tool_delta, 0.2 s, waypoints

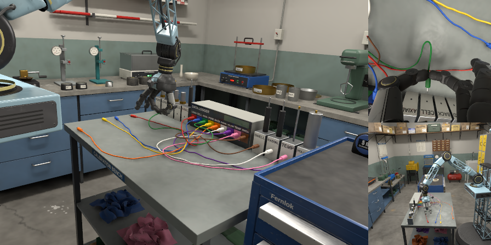R -90 328 1194, -11 99 2, -81 -10 58, 0, tips 0 -14 158, 30 104 171, 0 8 160, -30 104 172. Base. Camera 1242, 2 29 96, 100 -6 0

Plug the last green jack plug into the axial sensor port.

R484476511498500517500t500502499i500499501m500497498r500500500 B500500500
